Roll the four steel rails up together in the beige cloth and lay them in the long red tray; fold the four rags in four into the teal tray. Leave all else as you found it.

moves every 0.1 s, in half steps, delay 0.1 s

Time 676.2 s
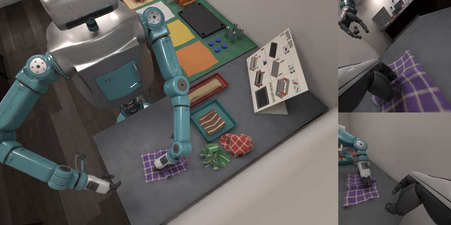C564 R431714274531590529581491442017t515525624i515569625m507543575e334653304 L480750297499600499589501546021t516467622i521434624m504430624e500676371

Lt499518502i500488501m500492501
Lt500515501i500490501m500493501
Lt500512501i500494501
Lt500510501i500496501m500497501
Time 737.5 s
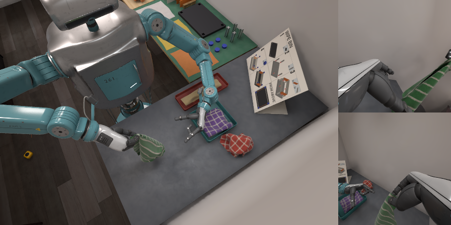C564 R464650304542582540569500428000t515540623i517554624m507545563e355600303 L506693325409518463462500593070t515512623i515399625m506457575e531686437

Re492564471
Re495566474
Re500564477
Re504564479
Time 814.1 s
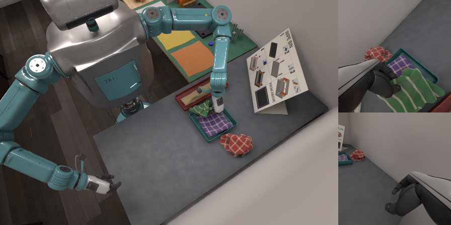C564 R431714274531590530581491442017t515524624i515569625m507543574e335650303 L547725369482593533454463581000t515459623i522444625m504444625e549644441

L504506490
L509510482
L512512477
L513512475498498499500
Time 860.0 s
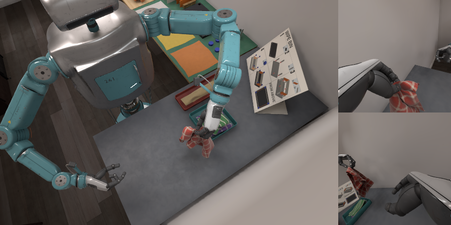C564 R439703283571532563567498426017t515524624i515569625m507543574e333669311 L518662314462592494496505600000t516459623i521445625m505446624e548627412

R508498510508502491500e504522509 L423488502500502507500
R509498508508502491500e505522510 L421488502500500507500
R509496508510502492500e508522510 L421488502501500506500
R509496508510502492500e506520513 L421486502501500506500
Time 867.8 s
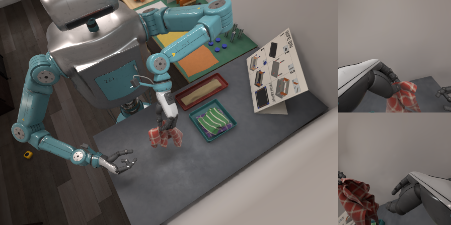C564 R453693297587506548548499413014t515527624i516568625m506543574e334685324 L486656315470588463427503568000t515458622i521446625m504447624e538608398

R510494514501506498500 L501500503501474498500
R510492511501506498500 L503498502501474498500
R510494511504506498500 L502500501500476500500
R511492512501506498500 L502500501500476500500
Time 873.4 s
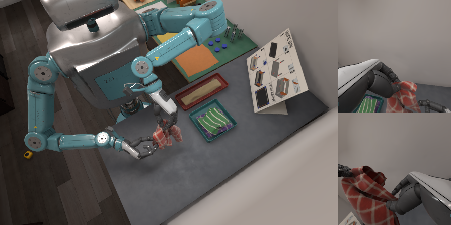C564 R476689309591503541541500409009t515530624i515565625m506544574e351686314 L488656316484588456408503539000t515458622i521446625m504447624e530603390

R502500501t500503501i500497501
Rt500503500i500496500
Rt500505500i501495500
Rt500506498i501493498m500499499
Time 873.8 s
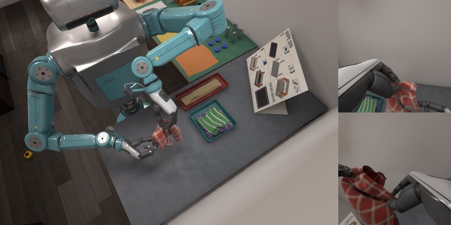C564 R477689309591503541541500409004t515533624i516560626m506544574e352686314 L488656316484588456408503539000t515458622i521446625m504447624e530603390

Rt500501500i500498500m500499500
Rt500503499i500496499
Rt501509497i502491497m500500498
R502500501t499502501i500497501m500501500
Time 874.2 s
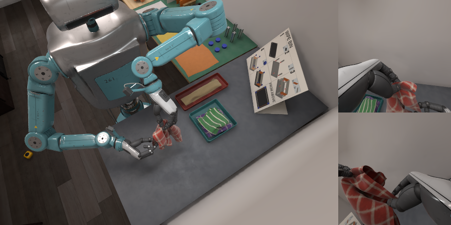C564 R477689309591503541541500409000t516538623i517554624m506543574e352686314 L488656316484588456408503539000t515458622i521446625m504447624e530603390

Rt500501501i500499501
Rt500504499i500495498
Rt502517494i503483493m500500497
Rt503526489i505475488
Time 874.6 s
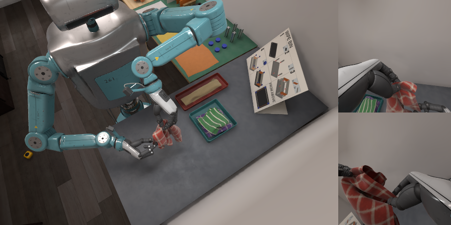C564 R477689309591503541541500409000t515539624i516554625m506544574e352686314 L488656316484588456408503539000t515458622i521446625m504447624e530603390

Ri505475488
Rm500500497
Rm500500497
Rm500500497
Rm500500497
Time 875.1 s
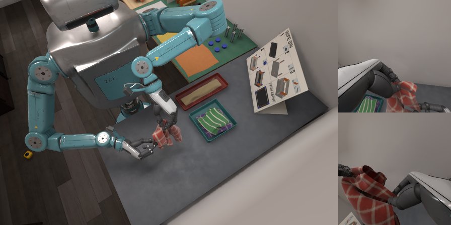C564 R477689309591503541541500409000t515539624i516553625m506544568e352686314 L488656316484588456408503539000t515458622i521446625m504447624e530603390

Rm500500497
Rm500500497
Rm500500497
Rm500500497
Rm500501498
R497498498500498500500
R486484489499488502500 L502506501496508502500
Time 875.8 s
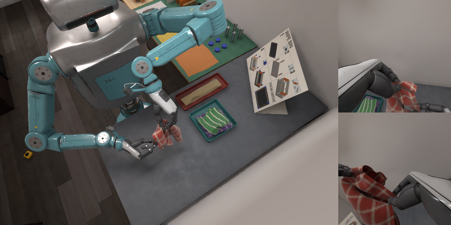C564 R477689309591503542542500409000t515539624i516553625m506545563e352686314 L488656316484588456408503539000t515458622i521446625m504447624e530604390

R472470480498478503500 L503510502494518506500
R465464476498472503500 L508512503494524506500
R465462476498472503500 L508512503492524505500
R468462475496474507500 L506514501491524506500
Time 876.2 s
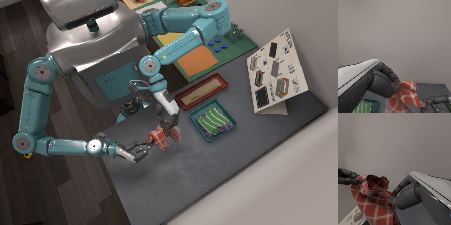C564 R471683306583506555555500417000t515539624i516553625m506545563e347678309 L489657316476586455414502551000t515458622i521446625m504447624e535607394

R471464479493476507500e483452478 L505514503493522507500
R480464487490482513500e488446478 L507512504493520507500
R488464493485490517500 L508512503493520507500
R493462496481494519500 L508512503493520507500
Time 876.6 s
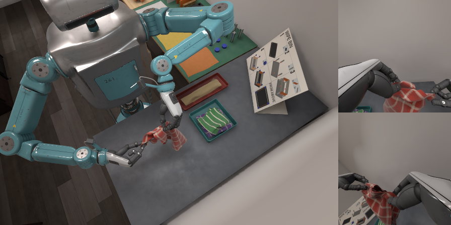C564 R465675303573518566568500426000t515539624i516553625m506545563e343662302 L490660317463581455424501565000t515458622i521446625m504447624e542614403

R494464499480496521500 L508512503495518508500
R495464497480498521500 L508512503495516508500
R494462499480498521500e508388484 L507512504495516508500
R497462501479498522500e515390491 L508512503493518507500
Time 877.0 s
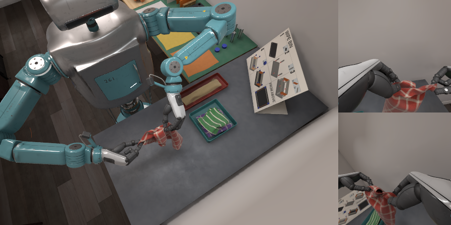C564 R463668302567538564569499428000t515539624i516553625m506545563e343639297 L491663317452577458433500575000t515458622i521446625m504447624e546620410

R499462502479498522500e518388497 L506514501493518507500
R505462503482498522500e525388506 L504514500495516508500
R507462504480500521500e529404511 L503514499494514510500
R509464508479500522500e523424512 L501516498494514510500
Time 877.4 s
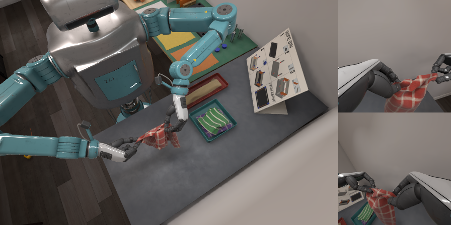C564 R464661303559557557570500429000t515539624i516553625m506545563e348617298 L491666318443572461443500582000t515458622i521446625m504447624e548625415

R511464509479500522500e522448509 L501516498494516510500
R513464510479500522500e524460508 L499516497494516510500
R513464510480500521500 L499516497494514510500
R513464510480500521500 L501514498494514510500
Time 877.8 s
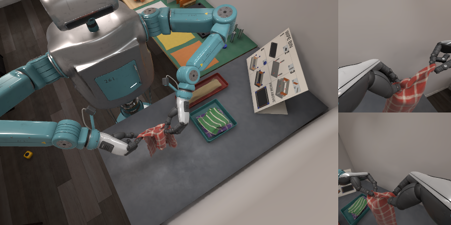C564 R466654304549573547570500428000t515539624i516553625m506545563e353607300 L491669317433566465453500588000t515458622i521446625m504447624e549628417

R513466510481500519500 L501514498495514508500
R507480507487500513500 L500510500497508505500
hold
L498500499
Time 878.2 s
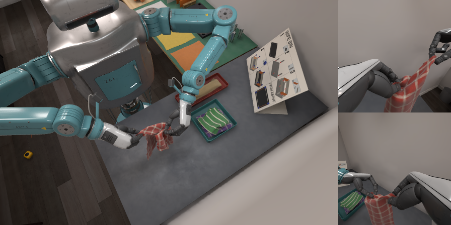C564 R467650306541582540570500428000t515539624i516553625m506545563e357600302 L491671317428562467459500591000t515458622i521446625m504447624e549629418

hold
hold
hold
hold
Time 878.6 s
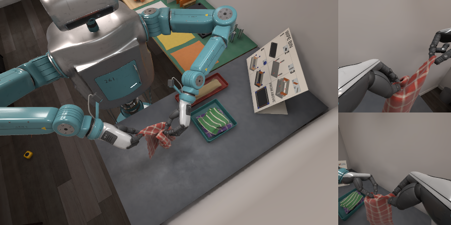C564 R467650306541582540570500428000t515539624i516553625m506545563e358600302 L490671317429562467458500591000t515458622i521446625m504447624e549629418

hold
hold
hold
hold
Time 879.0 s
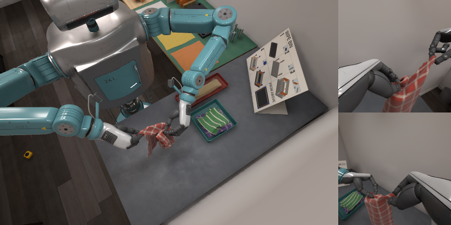C564 R467650306541582540570500428000t515539624i516553625m506545563e357600302 L490671317429562467458500591000t515458622i521446625m504447624e549629418

hold
hold
hold
hold
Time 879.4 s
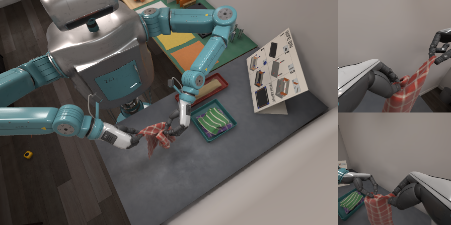C564 R467650305541582540570500428000t515539624i516553625m506545563e357600302 L490671317429562467458500591000t515458622i521446625m504447624e549629418

hold
hold
hold
hold
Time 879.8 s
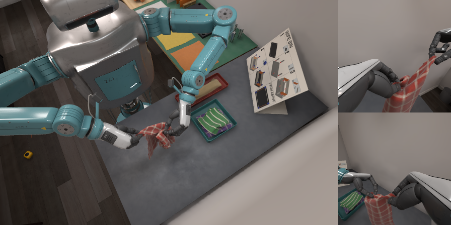C564 R467650305541582540570500428000t515539624i516553625m506545563e357600302 L490671317429562467458500591000t515458622i521446625m504447624e549629418

hold
hold
hold
hold
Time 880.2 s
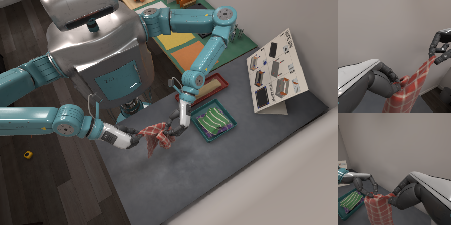C564 R467650305541582540570500428000t515539624i516553625m506545563e357600302 L490671317429562467458500591000t515458622i521446625m504447624e549629418

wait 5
L500502500499502502500t503481492i498515494m500505498
Lt502489495i499510496m500501499
L502502501501500503500t501504500i500497500m500493501
L502504501500500504500t501507502i501496501m500494502
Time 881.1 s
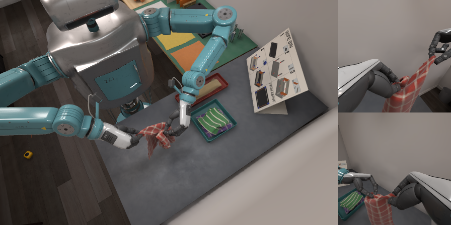C564 R467650305541582540570500428000t515539624i516553625m506545563e357600302 L490671317428561468459500591000t515458622i520446625m504447624e549629418

L505506503497500505500t500514502i500489501m500488502
L510506504496500507500t500509502i500493501m500496501
L516508508495500511500t500509501i500492500m500493500
L523516512494502513500t500501500i500499500m500499500
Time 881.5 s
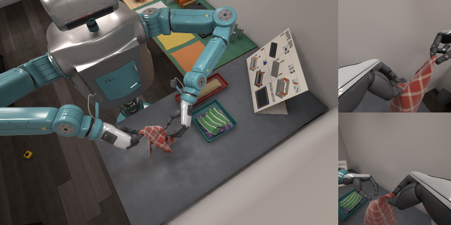C564 R467650305541582540570500428000t515539624i516553625m506545563e357600302 L491672318425558467459500591017t515469624i521437626m504437625e550631419

L527520514493502515500t500506500i500494500m500494500
L528522515492502516500t500501500i500499500m500499500
L530528516493502519500t500507500i500494500m500494500
L528534515493502519500t500501500i500499500m500499500
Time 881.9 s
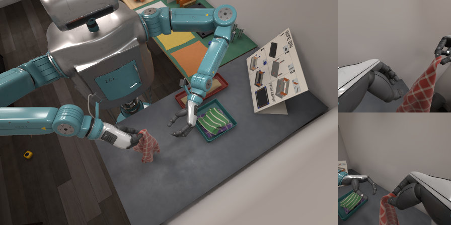C564 R467650306541582540570500428000t515539624i516553625m506545563e357600302 L497676321418546465460500592026t515473625i521433626m504433625e550630423

L527540514491500518500t500507500i500494500m500493500e502516501
L527546514491500518500t500501500i500499500m500499500e502540504
L528548515493502519500t500507500i500493500m500493500e502544501
L527546514493502519500t500501500i500499500m500499500e500544500
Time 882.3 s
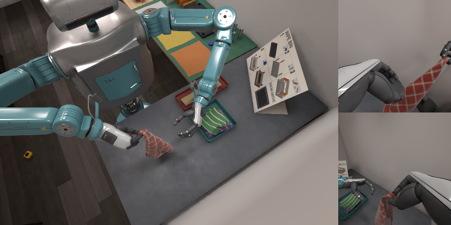C564 R467650305541582540570500428000t515539624i516553625m506545563e357600302 L503684324413532463461500592035t515478625i521429626m504428625e550635423

L525548513493500519500t500507500i500494500m500494500e498548499
L523544512492500516500t500510500i500490500m500490500e497546498
L515530510496502510500t500510500e497530501
Le499510502
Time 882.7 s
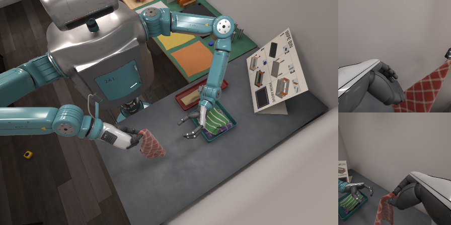C564 R467650305541582540570500428000t515539624i516553625m506545563e357600302 L508693327409518463462500593051t515486625i521420626m504420626e550644423

hold
hold
hold
hold
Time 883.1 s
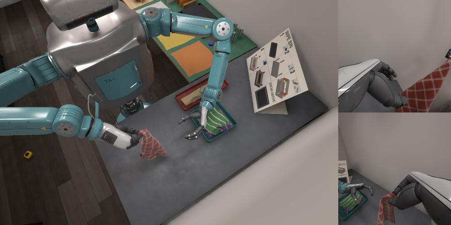C564 R467650305541582540570500428000t515539624i516553625m506545563e357600302 L508694327409518463463500593059t515490625i521416626m504416625e550644423

hold
hold
Lt500503500i499496500m500505498
Lt500509501i498489501m501519489
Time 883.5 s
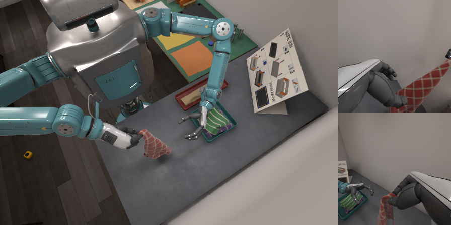C564 R467650305541582540570500428000t515539624i516553625m506545563e357600302 L508694327409518463462500593059t515490625i521416626m504416625e550644423

Lt500516500i496483499m502537468
Lt500518498i495484498m502534460
Lt500513498i496489498m502520462
hold
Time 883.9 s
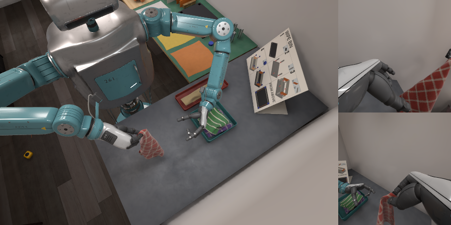C564 R467650305541582540570500428000t515539624i516553625m506545563e357600302 L508694327409518463462500593067t515507624i516397625m506454590e550644423

hold
Lm500500497
hold
Lm500500499
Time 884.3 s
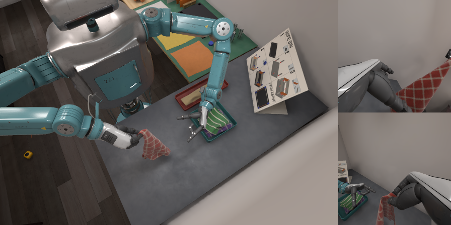C564 R467650305541582540570500428000t515539624i516553625m506545563e357600302 L508694327409518463462500593071t515512623i515396624m506457575e550644423

hold
hold
hold
hold
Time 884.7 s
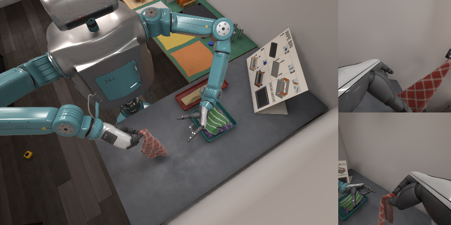C564 R467650305541582540570500428000t515539624i516553625m506545563e357600302 L508694327409518463462500593071t515512623i515396624m506457575e550644423

hold
hold
hold
hold
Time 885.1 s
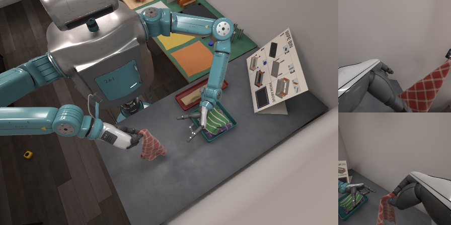C564 R467650305541582540570500428000t515539624i516553625m506545563e357600302 L508694327409518463462500593071t515512623i515396624m506457574e550644423

hold
hold
hold
hold
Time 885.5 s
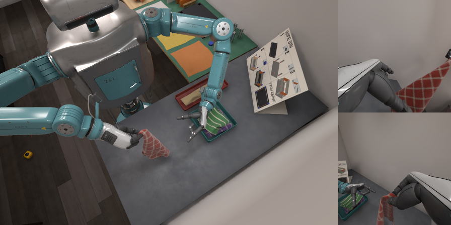C564 R467650305541582540570500428000t515539624i516553625m506545563e357600302 L508694327409518463462500593071t515512623i515396624m506457574e550644423

hold
hold
hold
hold
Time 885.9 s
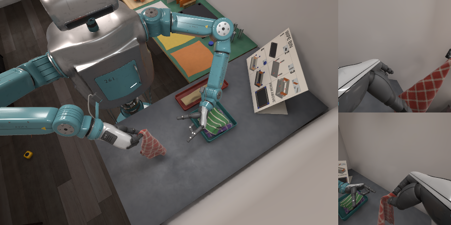C564 R467650305541582540570500428000t515539624i516553625m506545563e357600302 L508694327409518463462500593071t515512623i515396624m506457574e550644423

hold
hold
hold
hold
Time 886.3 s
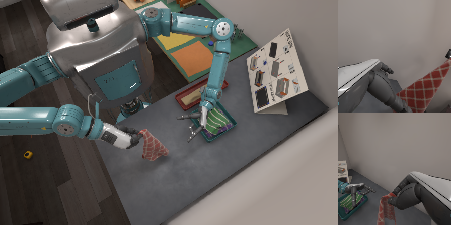C564 R467650305541582540570500428000t515539624i516553625m506545563e357600302 L508694327409518463462500593071t515512623i515396624m506457574e550644423

hold
hold
hold
hold
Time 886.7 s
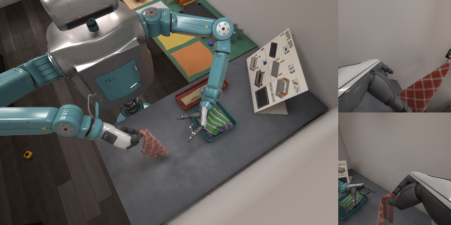C564 R467650305541582540570500428000t515539624i516553625m506545563e357600302 L508694327409518463462500593071t515512623i515396624m506457574e550644423

hold
hold
hold
hold
